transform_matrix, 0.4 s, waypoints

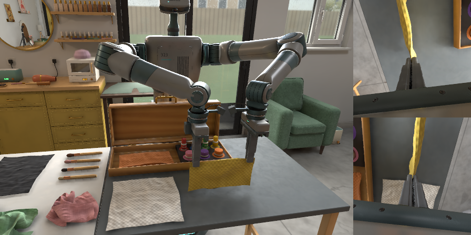R 657 0 142, 0 0 -100, 100 -1 0, 2. L 657 207 143, 0 0 -100, -100 1 0, 2. Base. Camera 1376 -188 600, -92 15 -36, 15 99 1
right matrix: 0.010 1.000 0.000 0.657 1.000 -0.010 0.000 0.000 0.000 0.000 -1.000 0.142; gripper: 0.002
left matrix: -0.013 -1.000 0.002 0.657 -1.000 0.013 -0.003 0.207 0.003 -0.002 -1.000 0.143; gripper: 0.002
base: 0.000 0.000 0.000

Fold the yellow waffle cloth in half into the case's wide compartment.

right matrix: 0.025 1.000 -0.006 0.656 1.000 -0.025 -0.003 0.000 -0.003 -0.006 -1.000 0.159; gripper: 0.001
left matrix: -0.034 -0.999 0.000 0.655 -0.999 0.034 -0.002 0.208 0.002 0.000 -1.000 0.160; gripper: 0.001
base: 0.000 0.001 0.000
